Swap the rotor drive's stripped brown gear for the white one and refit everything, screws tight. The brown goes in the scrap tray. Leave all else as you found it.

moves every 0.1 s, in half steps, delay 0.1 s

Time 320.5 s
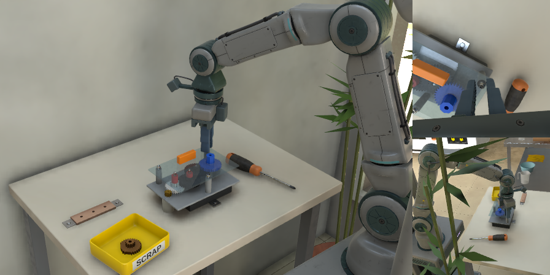C530 R508674539500600500518500598015e578580496

R500500500500388500500
R500500500500388500500
R500500500500388500500
R500500500498386500500
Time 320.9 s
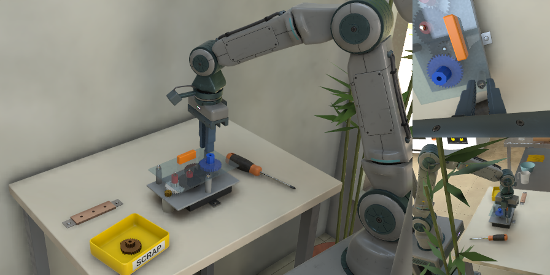C530 R508674539500600500440500580015e579580498

R500500500498386500500
R500500500500388500500
R500500500500388502500
R500500500500388502500
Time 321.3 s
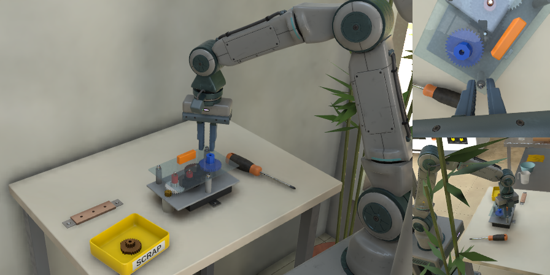C530 R508674539500600500400500509015e580580500

R502500501500388500500
R502500500500394500500
R500500500498432500500
hold
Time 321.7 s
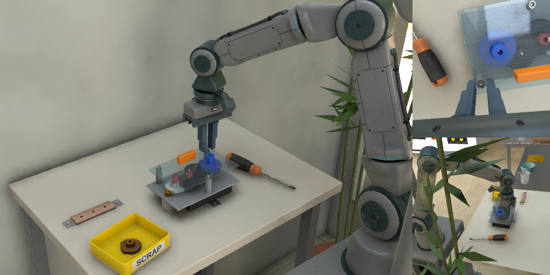C530 R508674539500600500422500437015e582580502

R498500500500496500500
hold
R500500500500508500485
R500500500500548500500
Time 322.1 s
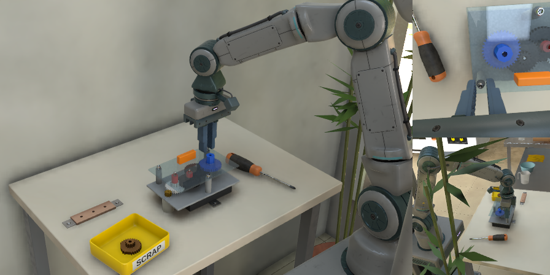C530 R508674539500600500425500434015e582581503

R500500500500588500500
R500500500502608500500
R500500500500612500500
R500500500500614500500
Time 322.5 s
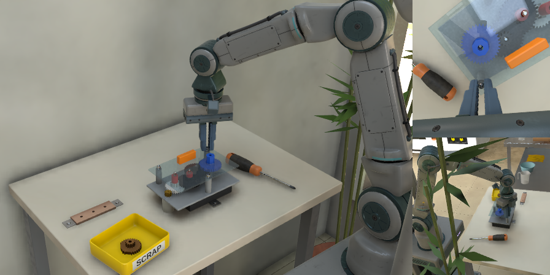C530 R508674539500600500400500491008e581580501

R500500500500614500500
R500500500500614500500
R500500500500612498500
R500500500500612498500
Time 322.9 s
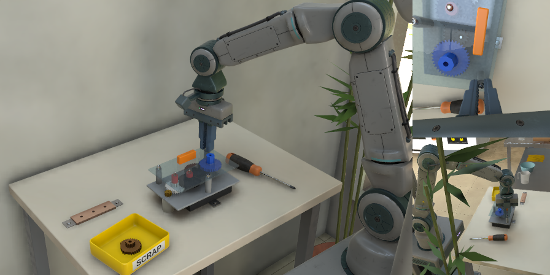C530 R508674539500600500427500568008e580580499

R500500500500612500500
R500500500500614500500
R500500500500614500500
R500500500500612500500
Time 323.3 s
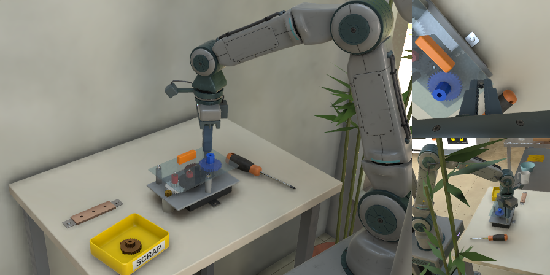C530 R508674539500600500501500600008e579580497

R500500500500612500500
R500500500500612498500e490500486
R500500500500614498500
R500500500500614500500
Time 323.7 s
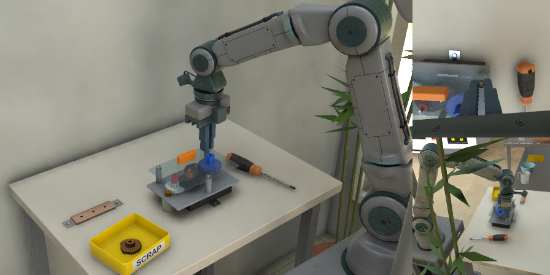C530 R508674539500600500574500567008e577580495

R500500500500612500500
R500500498500612500500
R500500498500612500500
R500500498500612500500
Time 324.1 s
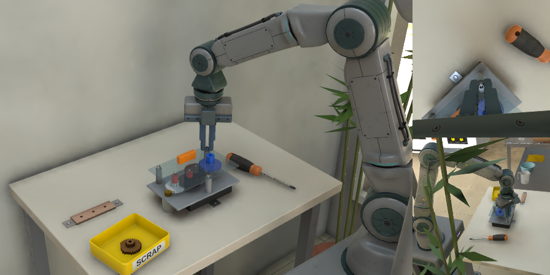C530 R508674539500600500599500490008e576580493

R500500500500614500500
R500500500498614500500
R500500500498612500500
R500500500500612498500
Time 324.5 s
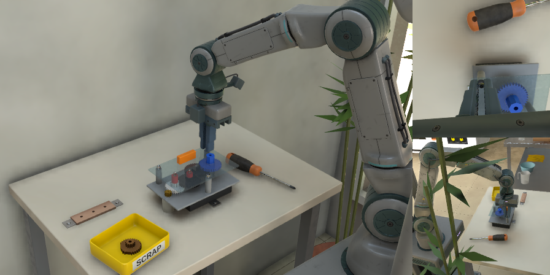C530 R508674539500600500559500419008e575580491

R500500500500614498500
R500500500500614500500
R500500500500598500510
R500500500500520500507
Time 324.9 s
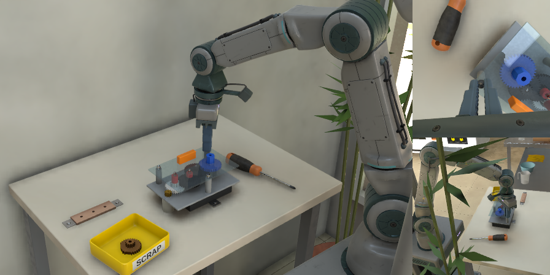C530 R508674539500600500481500402012e574580490

R500500500500438500500
R500500500500398500500
R500500500500390500500
R500500500500388502500
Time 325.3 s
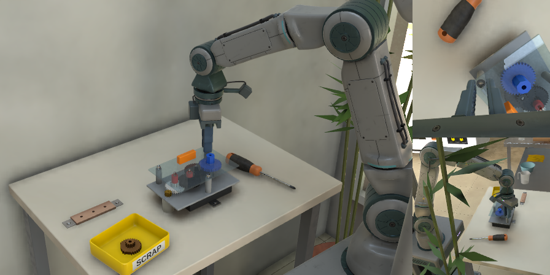C530 R508674539500600500523500403015e574580490

R500500500500388502500
R500500500500388500500
R500500500500390500500
R500500500500390500500
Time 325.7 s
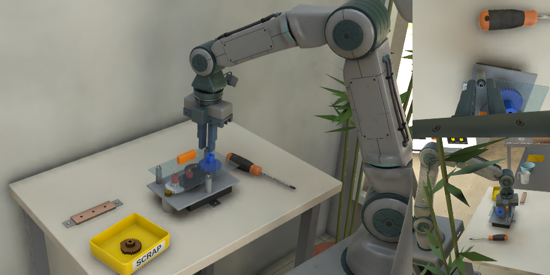C530 R508674539500600500587500451015e575580492

R500500500500390500500
R500500500500388500500
R500500502498388500500
R502500501498390500500
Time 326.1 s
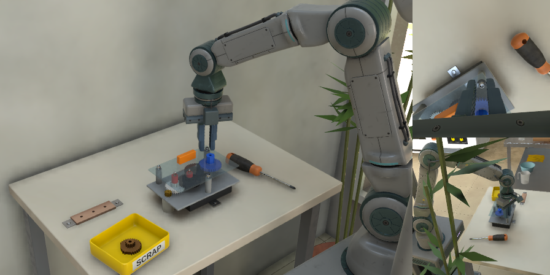C530 R508674539500600500595500530015e576580494

R500500500500390500500
R500500500500390502500
R500500500500390502500
R502500500500388500500
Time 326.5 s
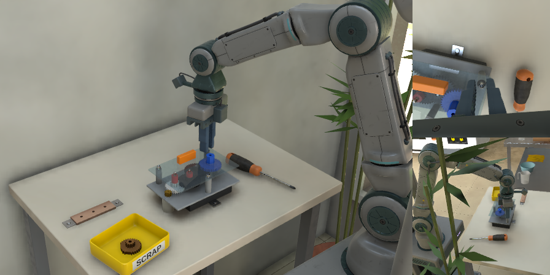C530 R508674539500600500544500590015e578580496

R500500500500388500500
R500500500500390500500
R500500500500390500500
R500500500500388500500
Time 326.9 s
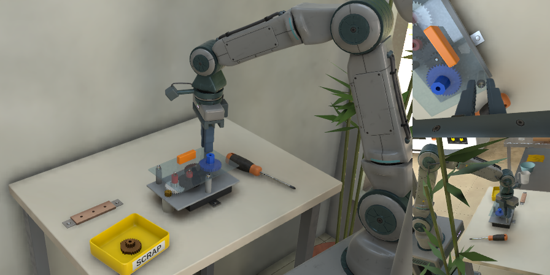C530 R508674539500600500464500593015e579580498

R500500500500388500500
R500500500500390500500
R500500500500390500500
R500500500498390500500
